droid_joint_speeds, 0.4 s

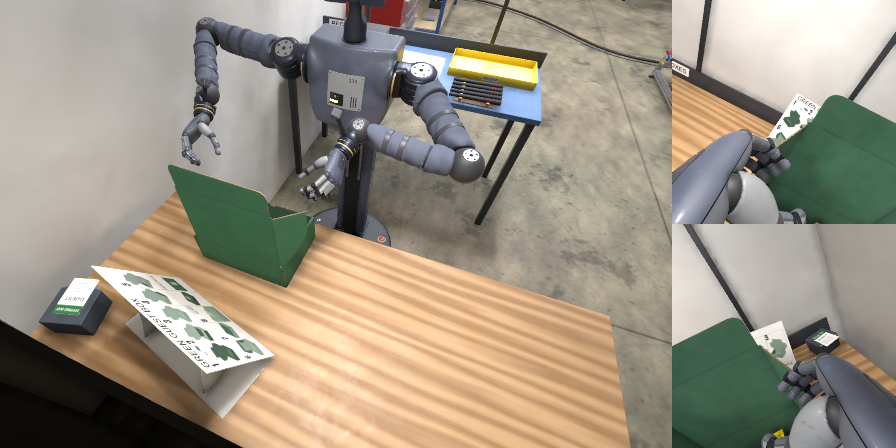R joints 58 99 -72 132 30 -18 131, 486 -307 320, 45 74 -50, 85 -52 0, 48, tips 15 15 124, 21 79 125, 4 78 125, -12 78 122, -27 80 109. L joints 76 40 -88 138 12 -82 154, 490 15 320, 45 -74 -49, -85 -52 0, 46, tips 15 -16 125, 21 -77 125, 4 -77 125, -12 -78 121, -27 -80 109. Torso joints 754. Base. Camera 1107 331 962, -61 -21 -76, -36 93 2

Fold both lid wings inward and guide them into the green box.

[0.20, 0.02, -0.36, -0.13, -0.57, 0.00, 0.52, 0.58, -0.001, 0.000, -0.001, -0.001, -0.005, 0.000, 0.000, -0.007, 0.000, 0.000, 0.000, 0.000, 0.000, 0.000, 0.000, -0.27, 0.18, 0.09, 0.02, -0.23, -0.04, 0.00, 0.54, 0.000, 0.002, 0.003, 0.000, 0.000, 0.000, 0.000, 0.000, 0.000, 0.000, 0.000, 0.000, 0.000, 0.000, 0.000, 0.004, 0.000, 0.000, 0.000]
